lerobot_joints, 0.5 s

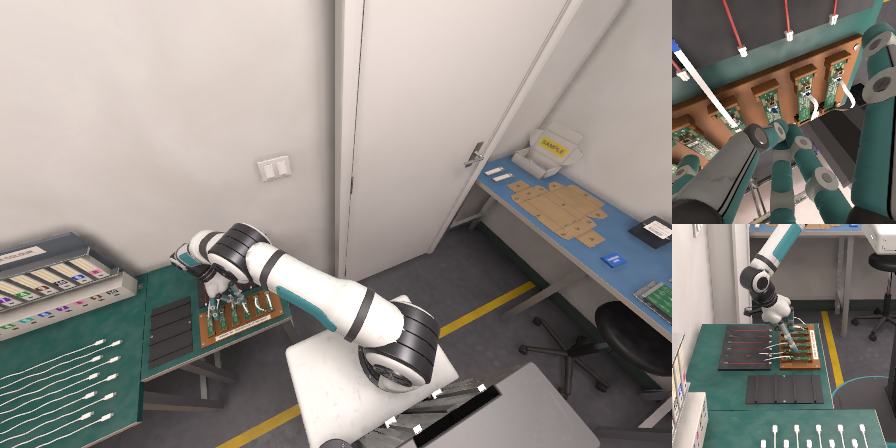R joints -41 74 59 0 81 -164, 466 351 863, -42 -36 -83, -79 -30 53, 0, tips 0 -6 148, 98 -32 140, 6 3 150, -5 3 150, -98 -32 141. Torso joints 790. Base. Camera 13 159 1731, 58 -26 -77, -40 -92 0
{"j1.pos": -40.7, "j2.pos": 73.5, "j3.pos": 59.2, "j4.pos": 0.4, "j5.pos": 80.8, "j6.pos": -163.6, "grip.pos": 0, "thumb_x.pos": 0.0, "thumb_y.pos": -6.4, "thumb_z.pos": 148.5, "index_x.pos": 97.8, "index_y.pos": -31.5, "index_z.pos": 140.3, "middle_x.pos": 5.7, "middle_y.pos": 3.4, "middle_z.pos": 150.2, "ring_x.pos": -5.5, "ring_y.pos": 2.9, "ring_z.pos": 149.9, "little_x.pos": -97.5, "little_y.pos": -31.8, "little_z.pos": 140.6, "t1.pos": 790.0, "forward.pos": 0.0, "left.pos": 0.0, "turn_left.pos": 0.0}

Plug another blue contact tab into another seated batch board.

{"j1.pos": -39.8, "j2.pos": 70.5, "j3.pos": 63.9, "j4.pos": 1.9, "j5.pos": 76.4, "j6.pos": -164.2, "grip.pos": 0, "thumb_x.pos": 0.0, "thumb_y.pos": 2.0, "thumb_z.pos": 143.9, "index_x.pos": 97.9, "index_y.pos": -31.5, "index_z.pos": 140.2, "middle_x.pos": -1.9, "middle_y.pos": -2.0, "middle_z.pos": 146.4, "ring_x.pos": 1.9, "ring_y.pos": -2.7, "ring_z.pos": 145.9, "little_x.pos": -98.2, "little_y.pos": -31.6, "little_z.pos": 140.3, "t1.pos": 790.0, "forward.pos": 0.0, "left.pos": 0.0, "turn_left.pos": 0.0}
